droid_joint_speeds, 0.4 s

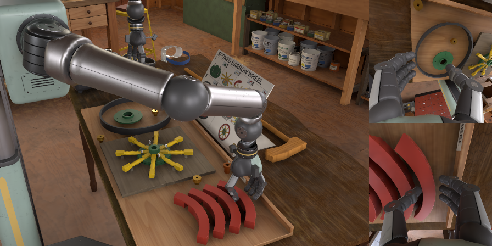R joints 77 50 -100 77 -68 -5 116, 554 -380 803, 0 -2 -100, 100 3 0, 37, tips 0 -28 145, 23 26 146, 0 26 146, -23 26 146. L joints 118 66 -133 97 -69 23 -148, 476 409 957, -7 -23 -97, 6 -97 23, 64, tips 0 42 145, 23 -39 147, 0 -39 147, -23 -39 147. Torso joints 769. Base. Camera 20 -1168 1587, 34 80 -49, 92 -40 0

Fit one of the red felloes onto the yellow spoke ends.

[0.00, 0.00, 0.00, 0.00, 0.00, 0.00, 0.00, 0.78, 0.000, 0.011, 0.000, 0.000, -0.010, 0.000, 0.000, -0.009, 0.000, 0.000, -0.009, 0.000, 0.00, 0.00, 0.00, 0.00, 0.00, 0.00, 0.00, 0.49, 0.000, 0.000, 0.000, 0.000, 0.000, 0.000, 0.000, 0.000, 0.000, 0.000, 0.000, 0.000, 0.000, 0.000, 0.000, 0.000]
